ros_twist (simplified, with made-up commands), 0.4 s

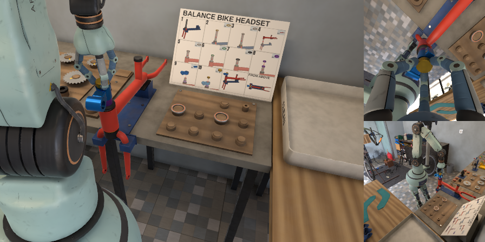R 274 124 216, 1 0 -100, 34 -94 0, 28, tips 0 -22 146, 19 10 146, -20 11 146. Base. Camera -195 -296 598, 70 28 -66, 40 -92 4

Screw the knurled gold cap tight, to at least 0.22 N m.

twist: {linear: {x: 0.002, y: 0.000, z: 0.000}, angular: {x: 0.01, y: 0.00, z: -2.17}}
gripper: {position: 0.013}
thumb: {thumb_x: 0.000, thumb_y: 0.000, thumb_z: 0.000}
index: {index_x: 0.000, index_y: 0.000, index_z: 0.000}
middle: {middle_x: 0.000, middle_y: 0.000, middle_z: 0.000}
cmd_vel: {linear: {x: 0.000, y: 0.000}, angular: {z: 0.000}}
